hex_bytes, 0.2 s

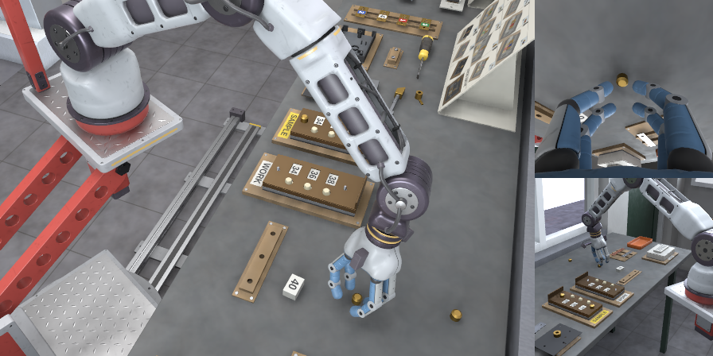R 161 794 467, -19 97 -16, 63 0 -78, 27, tips 18 -22 147, 18 20 147, -18 20 147, -18 -20 147. Base. Camera 830, 1 72 69, 100 -1 0

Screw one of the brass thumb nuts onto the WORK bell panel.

7FE7FF7F8800800800C1E800800800800800800800800800800800800800800800
